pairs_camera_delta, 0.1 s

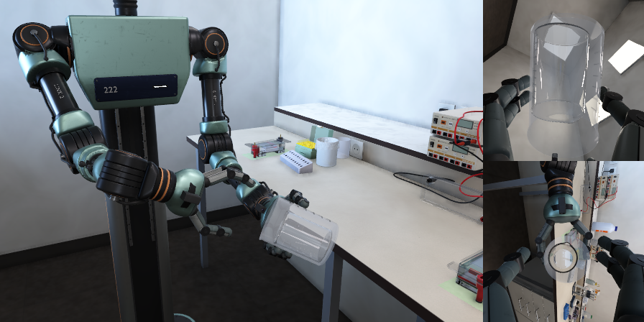R -13 90 767, 80 29 52, 37 -93 -5, 92, tips 0 -55 146, 12 54 147, -12 54 147. L 101 134 764, 23 12 -97, 40 -91 -2, 87, tips 0 54 145, 12 -49 146, -12 -51 146. Camera 1468, -1 -95 -31

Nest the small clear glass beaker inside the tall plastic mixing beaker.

R: position x=-32 y=-13 z=+4 rotation rx=+0.2 ry=-0.2 rz=-0.2 grip=+1 thumb thumb_x=+0 thumb_y=+1 thumb_z=+0 index index_x=+0 index_y=+0 index_z=+0 middle middle_x=+0 middle_y=+0 middle_z=+0 | L: position x=+0 y=+0 z=+0 rotation rx=+0.6 ry=-0.6 rz=+1.9 grip=-15 thumb thumb_x=+0 thumb_y=-13 thumb_z=+0 index index_x=+0 index_y=+11 index_z=+0 middle middle_x=+0 middle_y=+12 middle_z=+0
